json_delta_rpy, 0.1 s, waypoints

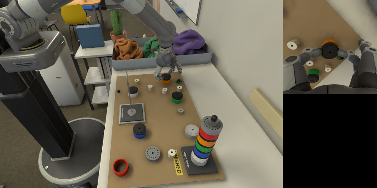R 717 12 55, 7 7 -99, 83 54 10, 46, tips 0 -36 158, 30 95 176, 0 33 160, -30 95 176. Base. Camera 520 -766 626, 4 75 -67, 99 -10 -5

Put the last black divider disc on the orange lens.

{"arm": {"position": {"x": -0.4, "y": 1.1, "z": -7.5}, "rotation": {"roll": 0.3, "pitch": -0.3, "yaw": -0.1}, "grip": 0.21, "thumb": {"thumb_x": 0.0, "thumb_y": 3.5, "thumb_z": -1.0}, "index": {"index_x": 0.0, "index_y": -0.1, "index_z": 0.1}, "middle": {"middle_x": 0.0, "middle_y": -6.5, "middle_z": -2.5}, "ring": {"ring_x": 0.0, "ring_y": -1.0, "ring_z": 0.0}}, "base": {"forward": -1.1, "left": 0.0, "turn_left": 0.0}}
